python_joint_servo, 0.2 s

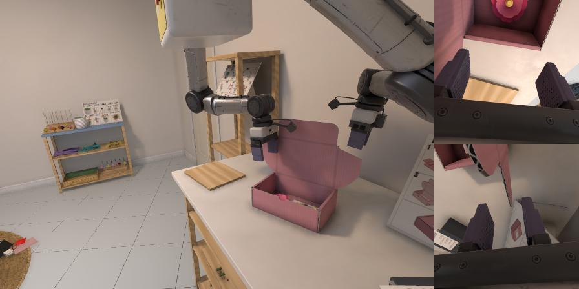R joints 39 30 -67 96 55 -86 -63, 435 -111 1052, -11 10 -99, 86 52 -4, 38. L joints 1 26 -60 117 13 -88 5, 226 73 988, 6 -9 -99, -86 -52 0, 86. Torso joints 654. Base. Camera -136 -646 1293, 23 92 -31, 96 -27 -7
right.servo_j([0.685, 0.515, -1.176, 1.680, 0.965, -1.506, -1.098])
right.gripper.move(0.038)
left.servo_j([0.021, 0.461, -1.045, 2.046, 0.234, -1.544, 0.082])
left.gripper.move(0.086)
torso.move(0.654)
base.move(0.000, 0.000, 0.000)

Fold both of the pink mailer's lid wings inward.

left.servo_j([-0.028, 0.575, -1.013, 2.249, 0.255, -1.596, 0.108])
left.gripper.move(0.082)
